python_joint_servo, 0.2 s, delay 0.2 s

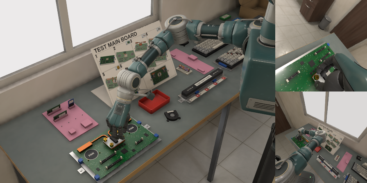R joints 79 19 -102 86 88 -43 -16, 511 109 867, -1 -9 -100, 16 98 -9, 16, tips 15 31 124, 24 63 125, 7 62 125, -10 40 65, -21 39 60. Torso joints 732. Base. Camera 189 948 1802, 23 -75 -63, -96 -29 0
arm.servo_j([1.371, 0.333, -1.774, 1.500, 1.530, -0.749, -0.271])
arm.gripper.move(0.016)
arm.move_thumb(0.015, 0.031, 0.124)
arm.move_index(0.024, 0.063, 0.125)
arm.move_middle(0.007, 0.062, 0.125)
arm.move_ring(-0.010, 0.040, 0.065)
arm.move_little(-0.021, 0.039, 0.060)
torso.move(0.732)
base.move(0.000, 0.000, 0.000)

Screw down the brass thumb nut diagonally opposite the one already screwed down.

arm.servo_j([1.239, 0.184, -1.566, 1.158, 1.829, -1.196, -1.295])
arm.move_index(0.024, 0.062, 0.126)
arm.move_ring(-0.010, 0.040, 0.066)
base.move(0.000, 0.000, -0.001)
